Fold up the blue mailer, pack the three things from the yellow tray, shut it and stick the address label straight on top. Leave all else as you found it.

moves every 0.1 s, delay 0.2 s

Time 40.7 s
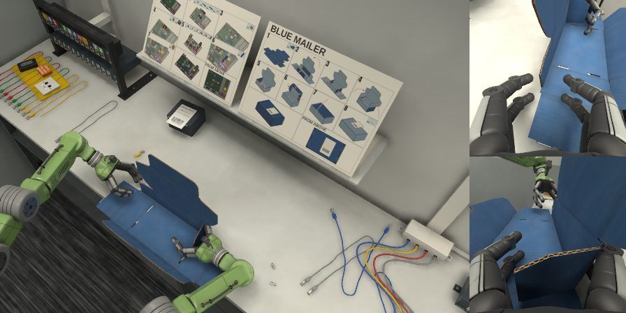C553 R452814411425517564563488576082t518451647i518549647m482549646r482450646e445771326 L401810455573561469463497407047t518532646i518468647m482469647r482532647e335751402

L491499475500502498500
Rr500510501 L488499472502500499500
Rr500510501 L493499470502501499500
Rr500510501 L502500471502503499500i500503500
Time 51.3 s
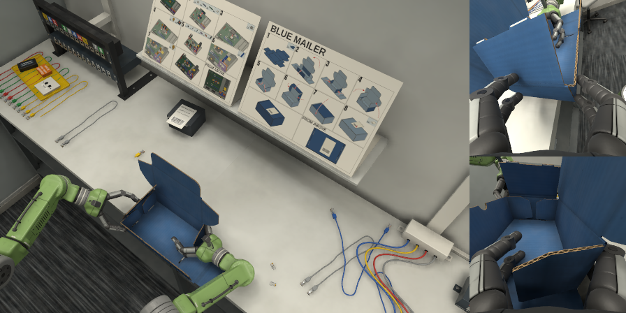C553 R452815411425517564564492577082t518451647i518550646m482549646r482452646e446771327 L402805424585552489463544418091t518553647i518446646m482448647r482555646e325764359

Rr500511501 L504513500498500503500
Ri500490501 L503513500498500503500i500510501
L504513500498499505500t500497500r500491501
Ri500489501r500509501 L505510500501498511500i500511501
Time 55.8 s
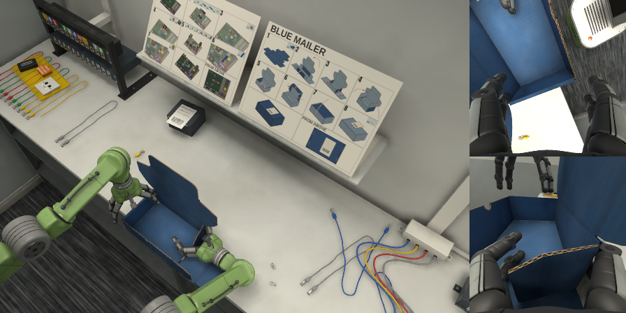C553 R452815412425516564564492577080t518451647i518548647m482549646r482451647e446771327 L409795425504600497407502463126t518574647i518426646m482426646r482573647e353748375

L504502505501530500500
L504504507501535500500
Ri500500499e497505498 L506507508502540500500e507514507
L506519509503533501500
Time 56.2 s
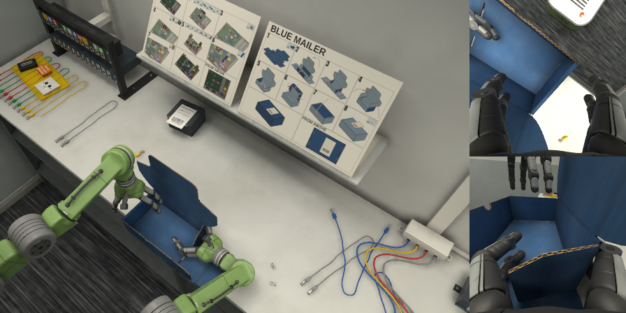C553 R452815412425516564564492577080t518451647i518548647m482549646r482451647e446771327 L411795426503600497401503510126t518574647i518426646m482426646r482573647e355750377

L505531508503522502500
L503540507502513502500
R497512498t500498500i500503500m500502501r500500501 L502544505502508502500
R498508499503499496500t500494500i500507500m500506500r500495501 L502538502
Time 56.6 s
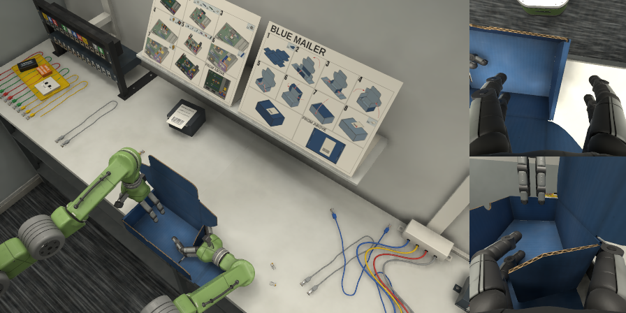C553 R452815412425517564564492577081t518451647i518548646m482549646r482451647e446771327 L414803429500600499417501555126t518574647i518426646m482426646r482573647e359757379

R499503501504499495500r500494501 L502530500
R499499501504499495500m500504500r500493500 L503523498
R501495498503499495500r500494500 L503517497
R516492486501500494500 L500517496i500501501m500501501
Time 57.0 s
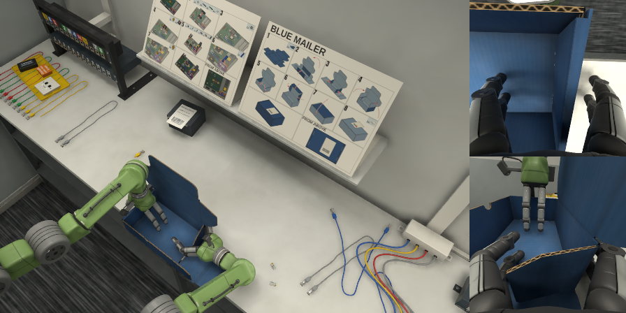C553 R452814412425517564563490577090t518447647i518553646m482553646r482449647e447771327 L415819431498600501421498561126t518574647i518426646m482426646r482573647e359765379

R534491474497501492500
R541493470492501490500r500501499 Li500503502
R540495470489501488500
R536496472489505488500 Lt500498501i500504502m500503502
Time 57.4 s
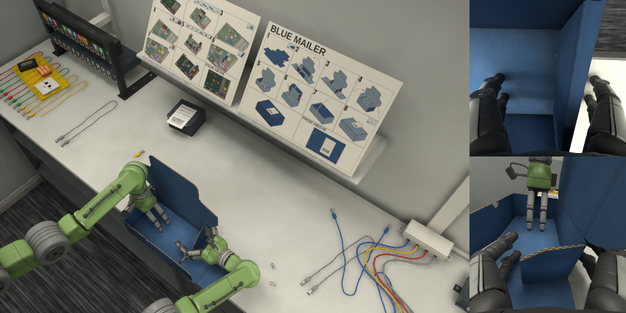C553 R459811406426524564562485577093t518445647i518555646m482555647r482443647e448769324 L416820431502600500421501561126t518575646i518424646m482424646r482574646e359766379

R531497474491508490500t500502500i500497500m500497500r500502500 Lt500497501r500499501
R521499473493507495500t500503501i500494501m500496501r500505501 Li500504502
R512501472496503500500t500511501i500482501m500484501r500517501 Lt500496501m500503501
R504502473497501503500t500503500i500497500m500496500r500504500 Li500505502
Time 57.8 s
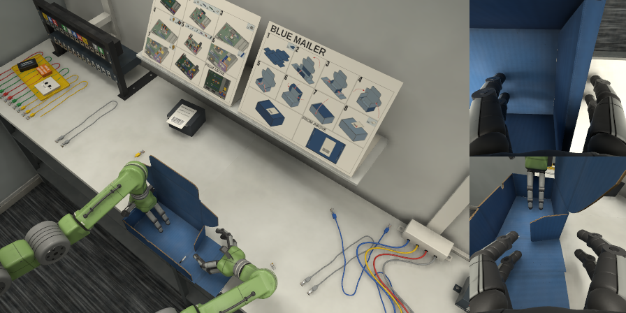C553 R475810394437544563565486575093t518445647i518555646m482555647r482445646e449766317 L416820431502600500421502562126t518576646i518424646m482425647r482575646e359766379

R500502475t500501499i500498499m500497499r500503499 Lm500504501
R496502477499500502500t500498499i500503499m500502499r500498499 Lt500496502r500498501
R491501479t500501500i500498500m500498500r500502500e487506488 Lt500495502i500505502
R485501479500500500500t500504500m500497500 Li500506502
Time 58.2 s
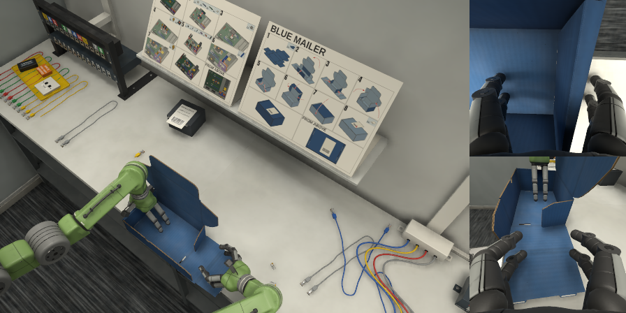C553 R478810382438547564568490573079t518451647i518546647m482547647r482453647e448766311 L416820431502600500421502562126t518576646i518425646m482425646r482575646e359766379

R480501480501500499500t500506500i500495500m500495500r500505500 Lt500494502r500497501
R478500485502499499500i500496500m500496500
R478500492t500504500i500495500m500495500r500505500 Li500506503m500505502
R475500508501499500500t500504500i500496500m500496500r500504500 Lt500494502i500507503m500505502r500497501
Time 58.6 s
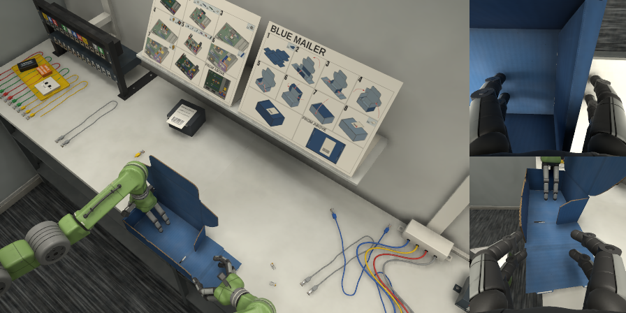C553 R472810372439546564568490572074t518454647i518544647m482545647r482455647e439769305 L416820431502600500421502562126t518576646i518425646m482425646r482575646e359766379

R475499522t500505500i500495500m500495500r500505500
R490499525t500505500i500496500m500495500r500505500 Lt500494502i500508503
R506499522499498501500t500505500i500495500m500495500r500505500 Lr500496501
R511500521498497501500t500505500i500495500m500495500r500505500 Lt501493503i500508504r500496502
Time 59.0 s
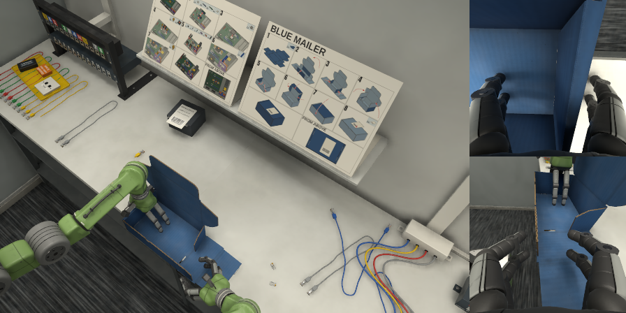C553 R461810374439546564568488573064t518459647i518539646m482540647r482460647e430771303 L416820431502600500421501562126t518575646i518424646m482425646r482575646e359766379

R508500523498497501500t500501500i500495500m500495500r500499500 Li500509504m500506503
R502500525499497501500t500517496i500478494m500477494r500523494
R497500525499497501500t500516497i500480495m500479495r500521495
R492500524498497501500t500513498i500488498m500488497r500515497 Lm500506502
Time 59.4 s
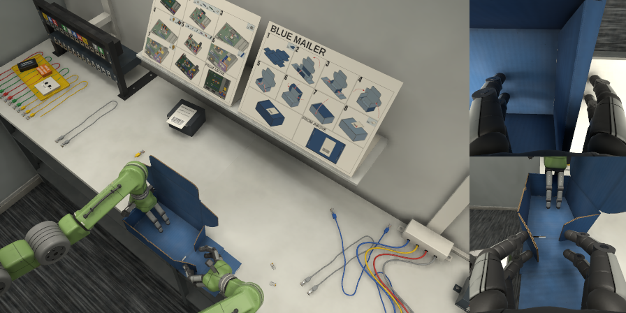C553 R463810384436546561565491576056t518462647i518534646m482534647r482465647e437769309 L416820431502600500421501562126t519575646i518425646m482425646r482575646e359766379

R488501523498496501500t500496502i500512504m500512503r500489503 Li500509504
R484501521497494501500t500491503m500516504 Lt500493502i500510503
R480502517496493502500t500490502i500516503 Lm500506502
R478503512495492502500t500493501i500510501 Lt499493502i500510503
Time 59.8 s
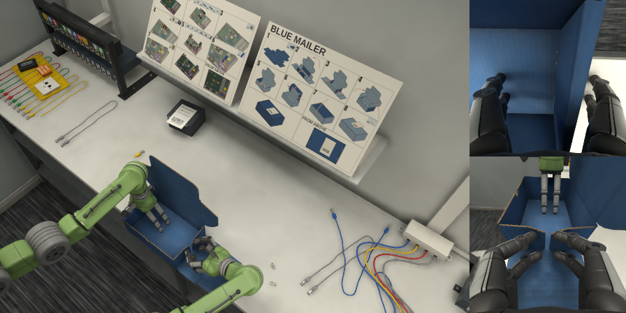C553 R460810394431546556560493580028t518475645i518519644m482519643r482481644e441767316 L416820431502600500421501562126t519574647i518425646m482426647r482575647e359766379

R476503508495491502500i500507500
R475502504496491502500 Lm500506502r500495501
R476502500497492502500
R486502499498495502500i500501500 Li500511504
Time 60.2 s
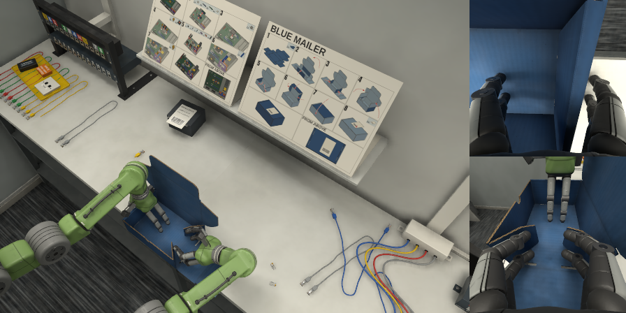C553 R451810399424548544550500587052t518466647i518534647m482532646r482468646e442765323 L416820431502600500421501562126t519574646i518425646m482426646r482575647e359766379

R498501498t500500501i500499500
R515500493503504502500
R531499486508508504500t500501500i500498500 Lt500493503
R538499482510510505500i500498500
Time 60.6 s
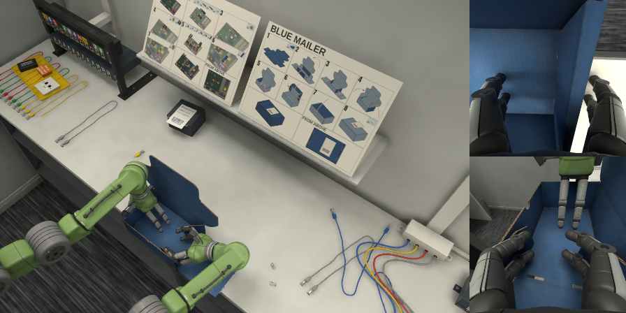C553 R444811398419547536543504590055t518465647i518536647m482532646r482468646e440764325 L416820431502600500421501562126t518574646i518425646m482426646r482573647e359766379

R536499483509509505500t500501499i500498500 Li500512505r500497502
R522500490506506503500t500501499i500498500 Lm500507503
R507500498502502501500 Lr500498501
Rt500501500 Li500512504m500506503
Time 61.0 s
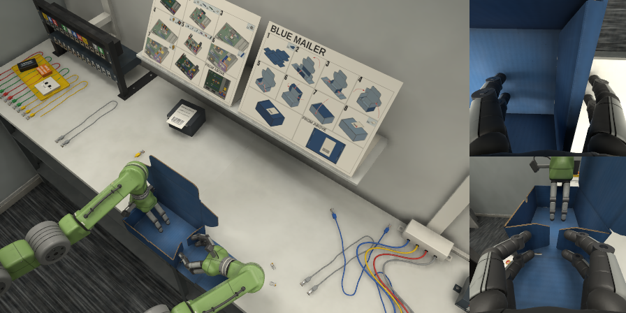C553 R459810392422536552554496584051t518466647i518534647m482532646r482468646e446765319 L416820431502600500421501562126t519574647i518425646m482426646r482573647e359766379

hold
Lt499493502r500498501
R500501500
Lr500499501
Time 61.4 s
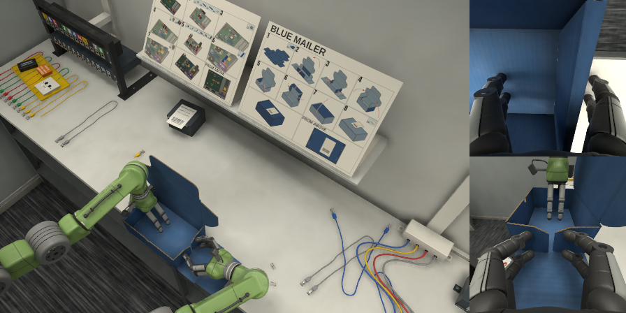C553 R461810391423534554556495583049t518468647i518533647m482532646r482468646e447765318 L416820431502600500421502562126t519574647i518426647m482426647r482573647e359766379

hold
R501500500499501500500 Lt500494502m500505502
R505498488497509498500
R509494474494519495500e464514463 Lm500505501r500499500
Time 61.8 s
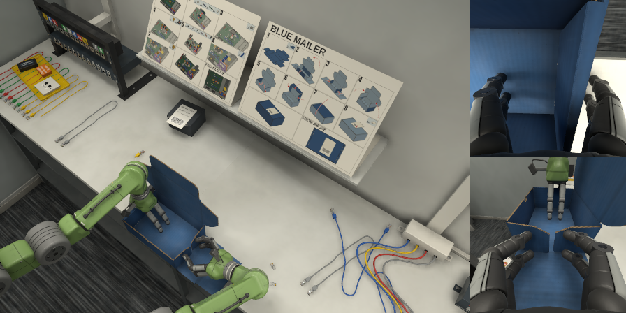C553 R461810391423535554556495583048t518468647i518533647m482532646r482468646e447765318 L416819431502600500421502562126t518574647i518426647m482427647r482574647e359766379

R510493464494522495500 Li500512503
R510494461495521497500
R511498460497518500500
R512501459499515503500 Lm500504502
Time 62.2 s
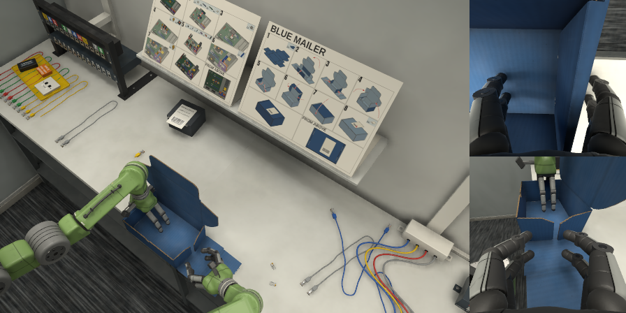C553 R464808381439543567573497568048t518468647i518533647m482532646r482468646e434769306 L416819431502600500421502562126t518574647i518426647m482427647r482574647e359766379

R512507453506513507500
R512513446513513509500 Li500512504
R510522450517511509500 Lr500499500
R508530459517508508500 Li500512505m500504502
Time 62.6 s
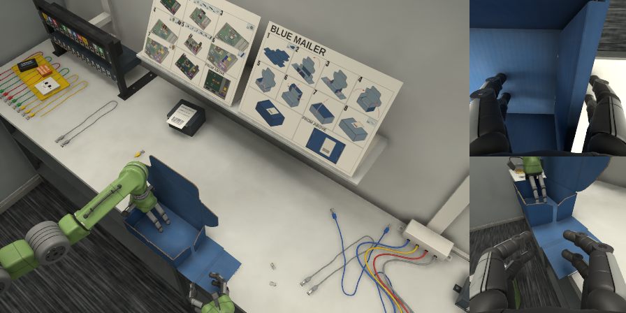C553 R470808359457537582589500546048t518468647i518533647m482532646r482468646e423771295 L416820431502600500421501561126t518574647i518426646m482426647r482574647e359766379

R507543480511504505500
R505554500504502502500
R500543514 Lt501495501
R495522519
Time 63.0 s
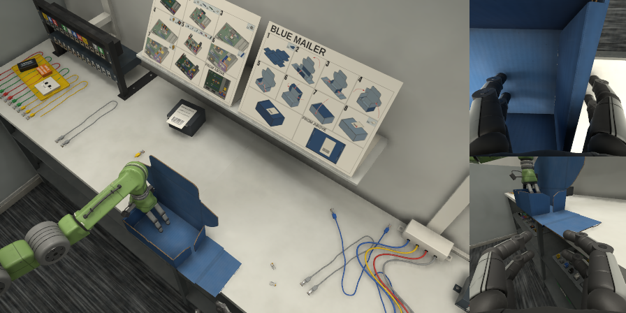C553 R474822346464516592593500536048t518468647i518533647m482532646r482468646e427776290 L416819431502600500421502561126t518573647i518426647m482426647r482574646e359766379

R489508524 Lm500503501
R484502527
R480488526495497498500 Lt500495502
R477472524490493495500
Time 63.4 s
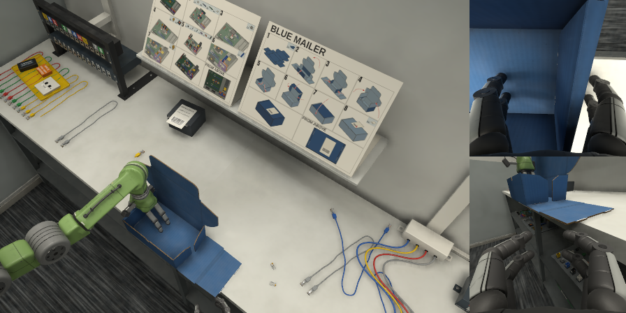C553 R471831354464516592593500536048t518468647i518533647m482532646r482468646e429781292 L416820431502600500421502562126t519574646i518426647m482427647r482574646e359766379

R474470523487489493500
R473477522486484493500
R484480519486479492500i500499500
R497479516487475490500 Li500512504
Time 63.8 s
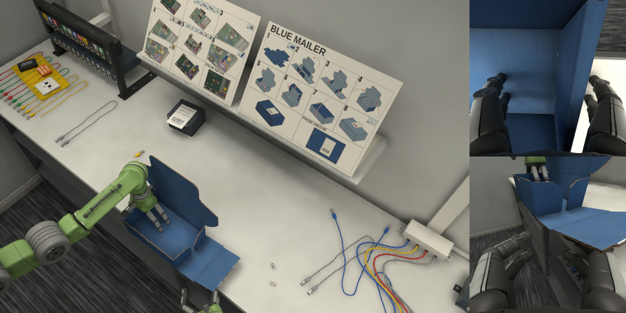C553 R460822364456533583588500547048t518468647i518533647m482532646r482468646e418778294 L416820431502600500421502562126t518574646i518426647m482426647r482574646e359766379

R506478518489472490500
R508479522491471490500 Lm500502501r500500501
R509481529493478491500
R508484535494489491500i500502500
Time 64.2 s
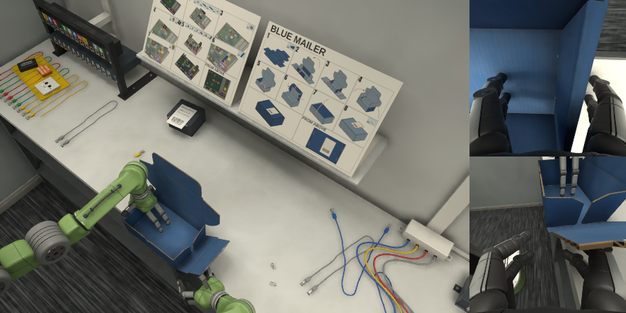C553 R458815369438552559568500573046t518468647i518530646m482532646r482468646e428770302 L416820431502600500421502562126t518574646i518426647m482427647r482574646e359766379

R505488537495496491500
R503490537495499491500i500503500 Lt500496502
R501494526497500494500i500504501 Li500511503r500499500
R500498511i500504501 Lm500502500
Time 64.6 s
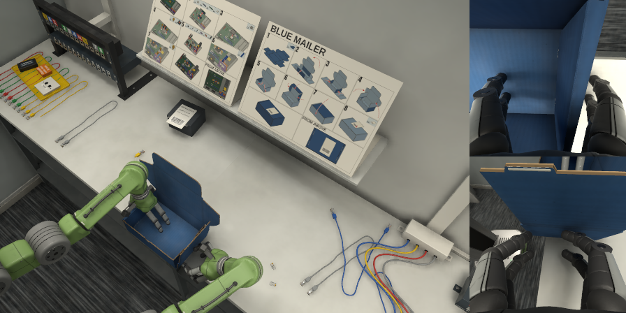C553 R461807384436567538551500586045t518468647i518529646m482532646r482468646e439762315 L416820431502600500421502562126t519574646i518426647m482427647r482574647e359766379

Ri500504501 Lt500496502
Ri500504501
Li500511504m500501501
hold
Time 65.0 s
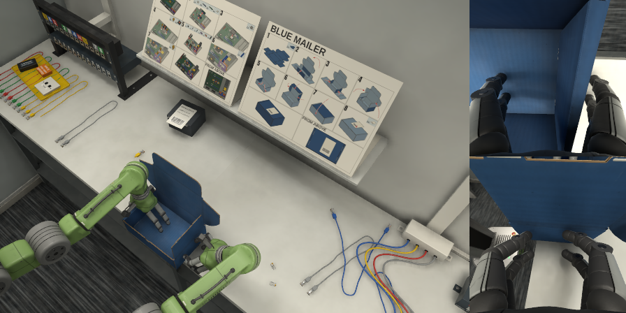C553 R462806389438570537551500586047t518468647i518531647m482532646r482468646e440761319 L416820431502600500421501562126t519574647i518426646m482427646r482574647e359766379

hold
R500501501
Lr500499500
hold
Lt500497501
Ri500502500
R499496502500503500500 Li500512505
R498483507501509502500
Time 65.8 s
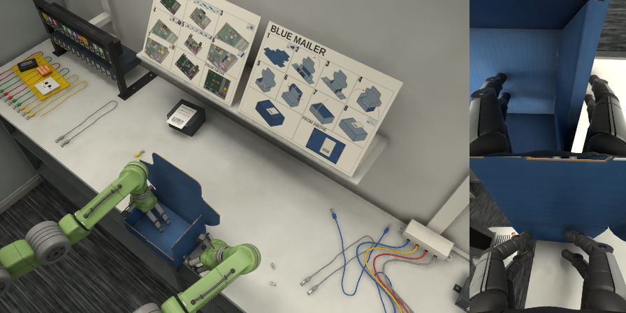C553 R462806389438569537551500586048t518468647i518533647m482532646r482468646e440761319 L416820431502600500421501562126t519573647i518426646m482426647r482574646e359766379

R496477510502511503500 Lt500498501
R492486510501506502500i500501500 Lt500498500
R489497510500502501500
R490501509 Li500511504r500499501
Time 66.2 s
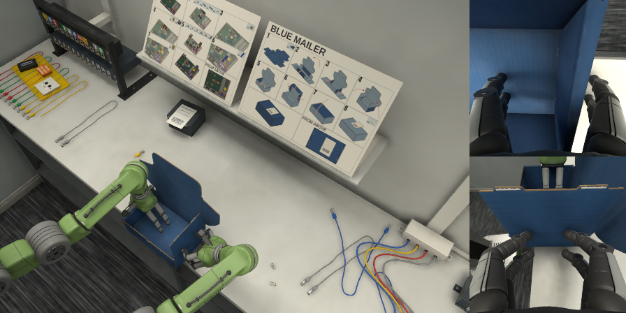C553 R461801391441568544560500580049t518468647i518533647m482532646r482468646e437760317 L416819431502600500421502562126t519574647i518426647m482426647r482574646e359766379

R492503507
R494507506499500499500
R495510505i500500501
R496513503499499499500 Li500510503m500501500
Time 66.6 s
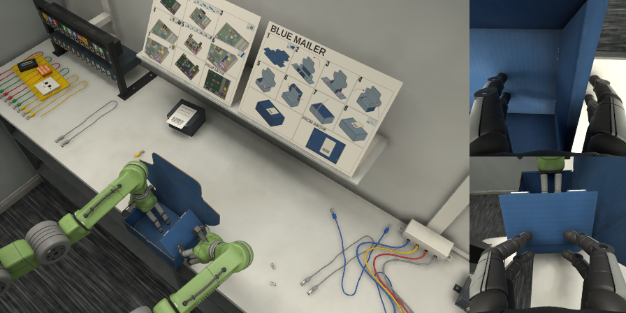C553 R458800394442567546561500579049t518468647i518533646m482532646r482468646e436760317 L416820431502600499421502562126t519574646i518426647m482427647r482574647e359766379

R498513501 Lm500501500
R499512500498500499500 Lm500501500
R500509500496500496500 Lm500500501
R498504502492500491500i500499500 Lt500498501
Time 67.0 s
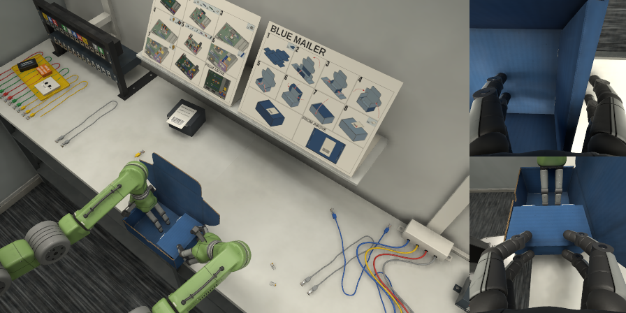C553 R457803395442568545561499579049t519468647i518533647m482532646r482468646e435762317 L416820431502600500421502562126t518574646i518426647m482426646r482574647e359766379

R496500503487500485500
R494499504483500479500 Lt500497502m500501500r500498500
R494499504480500475500
R494501504478500473500
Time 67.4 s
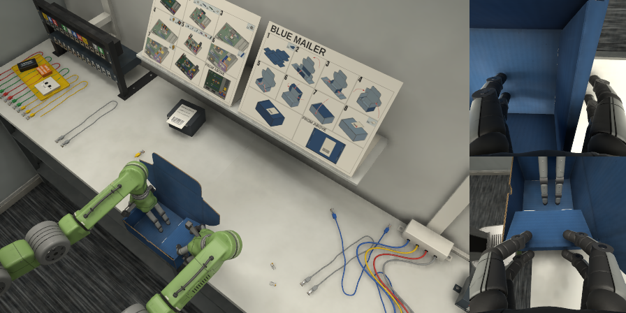C553 R457803395452579538561499579048t519468647i518532647m482532646r482468646e432761319 L416820431502600500421502562126t518574646i518426647m482426647r482574647e359766379

R495504504478500473500
R497507503481500476500
R498510502485500481500 Li500511504r500499501
R500515500490500489500
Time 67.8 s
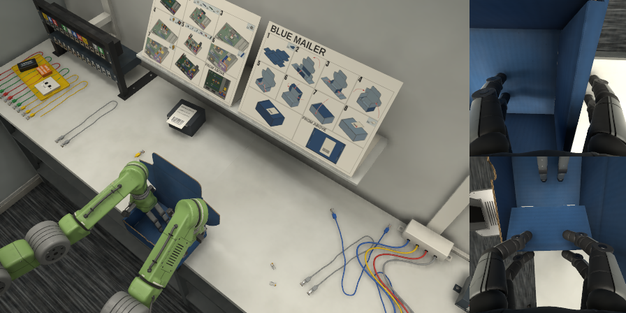C553 R455802396486598512561499579047t519468647i518532646m482532646r482468646e425757325 L416820431502600500421501561126t518574647i518426646m482426646r482573646e359766379

R501521499495500495500
R502527498497500497500i500501501 Lt500498500i500512504r500500501
R502525498495500495500 Lt500499500r500499500
R503512498489500486500 Lr500499500
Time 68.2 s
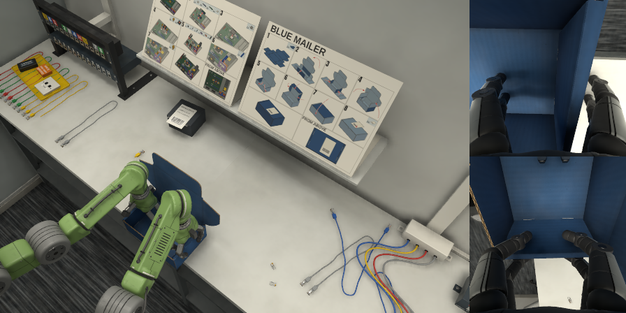C553 R455808397505600497561500579047t518468647i518531646m482532646r482468646e421758330 L416820431501600500421501561126t518573647i518425646m482425646r482573647e359766379

R503508496484501481500i500503502 Lm500502501r500500499
R504506496484501482500r500502500 L497516497501500504500
R503506497488501486500i500503503m500501500
R502508498t499500500m500501500
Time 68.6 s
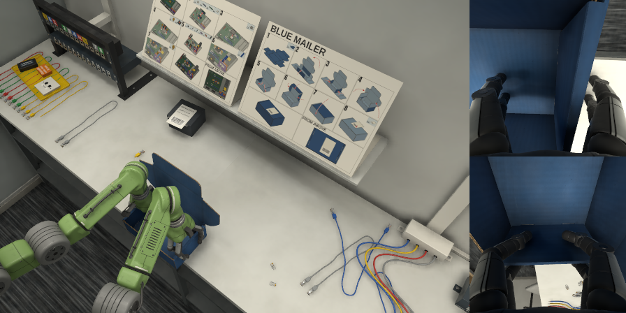C553 R456810396521597485560499580046t519468646i518531645m482532647r482467647e419759333 L416820431502600500421501561126t518574647i518426646m482425646r482574646e359766379

R501511498i500503502 Lr500500501
R501515498498501500500m500501500
R501517498499501501500i500503501 Li500512505m500502501r500499501
R501518498499501501500
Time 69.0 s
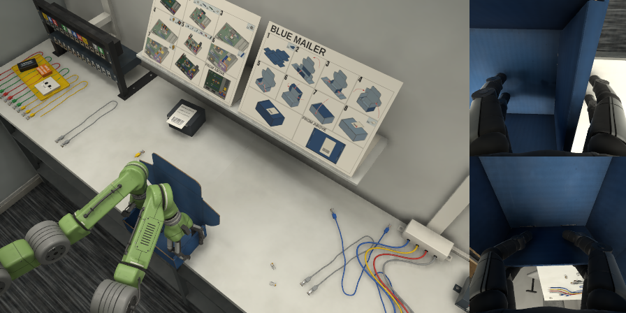C553 R457810396529593480560498580047t518468646i518532647m482532647r482468646e417760335 L416820431502600500421502561126t518574647i518426646m482426646r482574646e359766379

R501518498499501502500
R501518498499501502500 Li500512504
R501516498499501501500
R500514498498501500500m500498500r500502500
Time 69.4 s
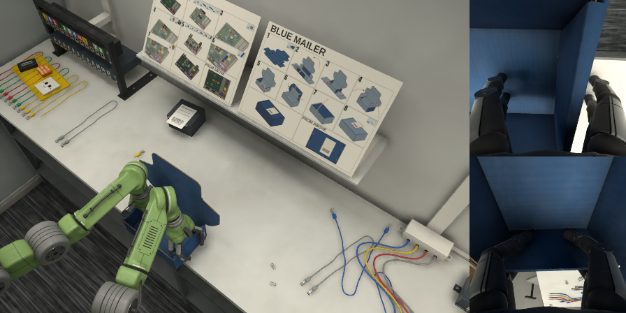C553 R457813395525595483560499580048t518468646i518533647m482534646r482467646e418761334 L416820431502600500421502561126t518574647i518426647m482426647r482574647e359766379

Rt499499501i500501500r500503501
hold
Ri500500499m500497501
Rr500504500 Lt500497501i500512503
Ri500499500r500505500 B501500500
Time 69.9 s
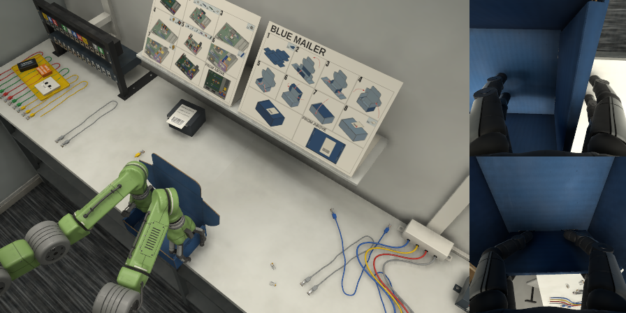C553 R457814395523596484561499579049t518469647i518534647m482534646r482466647e418761334 L416820430502600500421502561126t518574646i518426647m482426647r482574647e359766379

Rt500498500m500496500 Lr500498500 B502501500
Ri500498500
Rm500496499r500506500 B502501500
Rm500496499 B504502500
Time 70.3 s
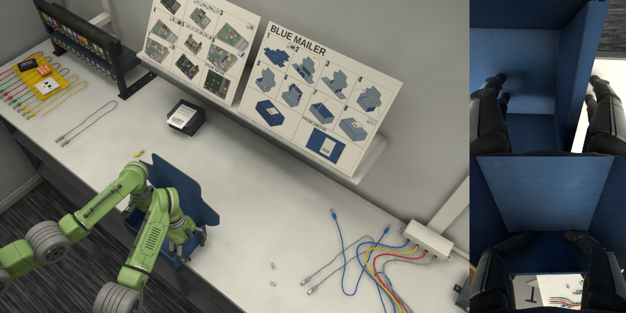C553 R457814395523596483561499579049t518468647i518533647m482533647r482466647e418761334 L416820431502600500421501561126t518574646i518426646m482426647r482574646e359766380

Ri500498500r500507499 Li500513505m500503501 B505503500
Rm500497500 Lt500497502r500499501 B505503500
B506502500
Rr500507500 Lm500504501 B507503500
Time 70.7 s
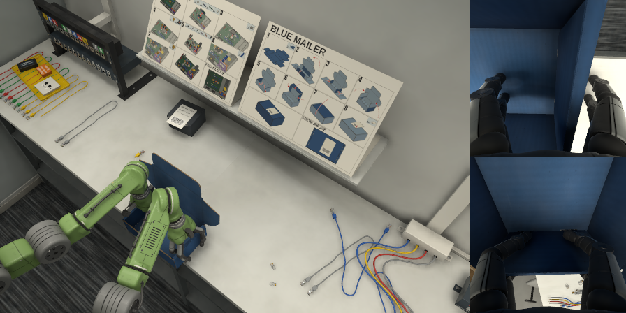C553 R457814396523596484561499580049t518467647i518532647m482531646r482466647e418761335 L416820431501600500421501562126t519573647i518425646m482425646r482573646e359766381

Rm500499500 Li500514505 B507503500
Rr500507500 Lt499498500r500501500 B507504499
Rr500508500 L498516503m500504502 B508504499
Rt500501500 Lt498499500i500515505 B508504499
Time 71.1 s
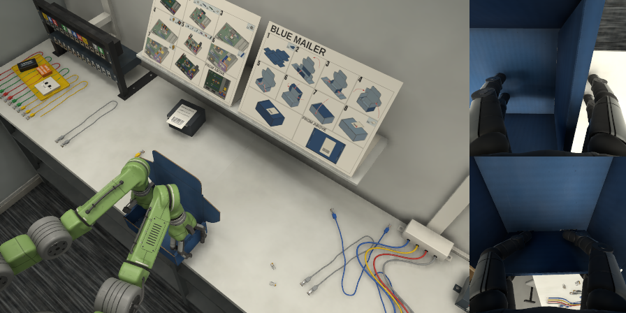C553 R458814399523596484560499580049t518467647i518532647m482531646r482467646e419761338 L417820434501600500422501562126t520573648i518425646m482425646r482573647e360766384

Rm500500501 B508504500
Lm500505502r500499500 B509504500
Rr500509500 Lt498499500 B509504499
Rt499501500 Li500516505 B509505499
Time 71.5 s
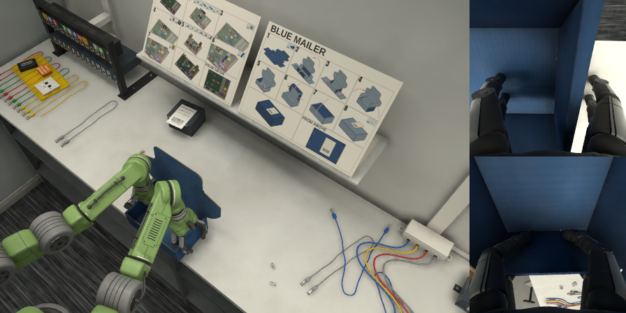C553 R458814403523596484561499580049t519467647i518532647m482531647r482467646e419761341 L417820438501600500422501562126t519573647i518425646m482425646r482575647e360766388

Ri500499500m500499499 Lt499499500m500505502 B510505499
Rr500509500 B510505499
Li500516506 B510505499
Ri500498500 Lt500499501m500505502 B510505500
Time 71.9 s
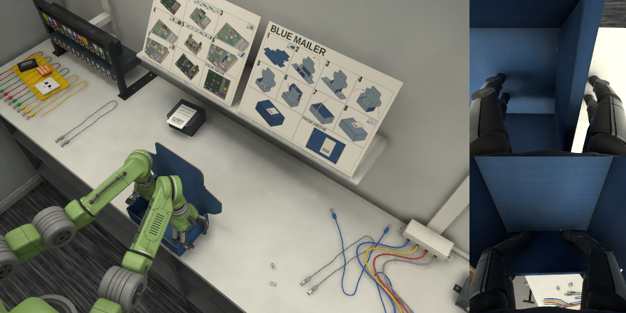C553 R459814407523596484561499579048t518468647i518532647m482532647r482468646e420762346 L418820443502600500422501563126t518574646i518425646m482426646r482574646e361766392

Lt500498501 B510504500
B509504499
Rt500501499m500501500 Li500517505 B509505499
Lt499498501 B509505499
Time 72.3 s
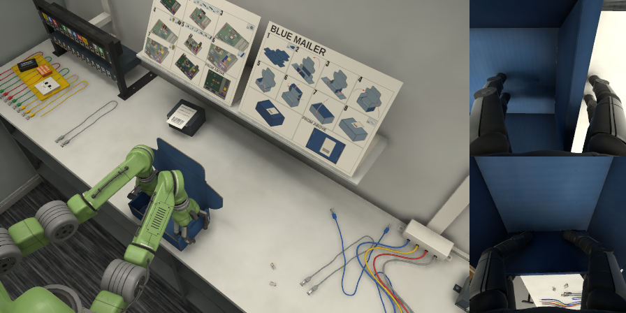C553 R460814411523596484561499579048t518468647i518533647m482531646r482468647e420761350 L419820447502600499422502563126t518574647i518425647m482426646r482574646e362766397

Lt499498501m500505502 B509504500
B509504500
Rt500501500i500497500 B509504499
B508504499
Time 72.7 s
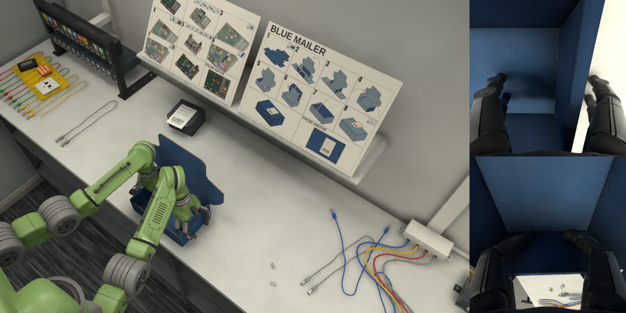C553 R460814415523596484561499579048t518468646i518533647m482532646r482468647e421762355 L420820451502600499422502563126t519574647i518426647m482426647r482574646e362766401

Lm500504502 B507504499
Rt500501501 B507504500
Li500516504 B507503500
Lm500504502 B506502500
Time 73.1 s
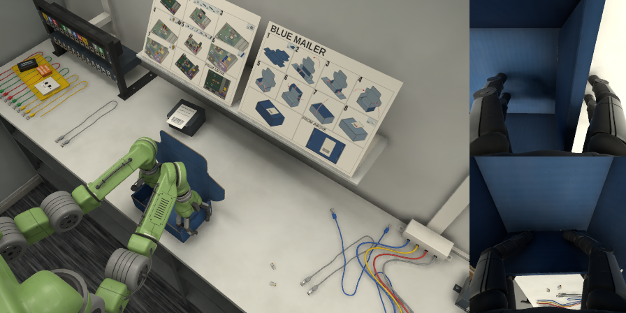C553 R461814419523596484561499579048t519468646i518532647m482532646r482468647e421762358 L420820455502600499423502563126t518573647i518426647m482426647r482574646e363766405

Rt499500500 B505502499
Rm500500501 B504503499
Ri500497500 Lr500500501 B504502500
Rr500507500 B503501500
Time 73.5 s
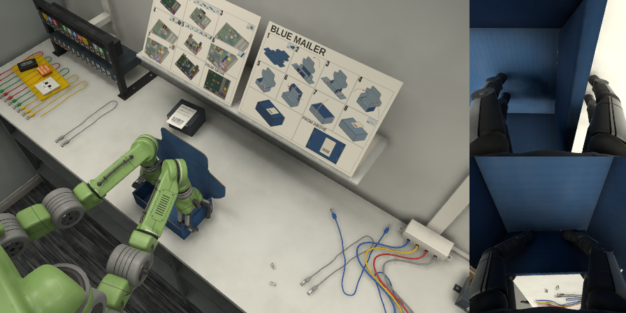C553 R461814422523596484561499579047t519469647i518532647m482532646r482469647e422761361 L421820458502600500422502563126t519573647i518426646m482426647r482574646e364766408

Li500516505 B502501500
Rt499500500 B502501500
Lr500499500
Rm500499499
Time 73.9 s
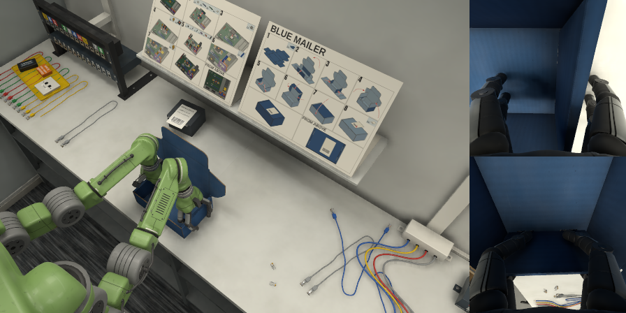C553 R462814423523596484561498579047t518468647i518532647m482533647r482468647e422762362 L421819459502600500422501563126t518573647i518426646m482426647r482575647e364766409

Rr500507500 B502501500
Lm500504501 B503502500
Lt499499500
hold
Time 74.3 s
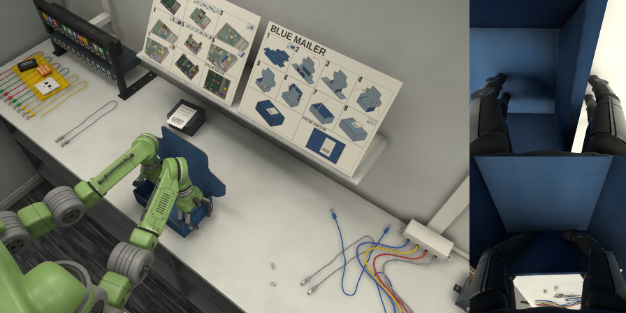C553 R462814424523596484561498579047t518468647i518532647m482531646r482468647e422762363 L421819459502600500422501563126t518573647i518426646m482426647r482574647e364766410

R500511503 Li500516506r500499500
hold
Rt499499500m500501500r500506500 Lt499499501
Lr500499500
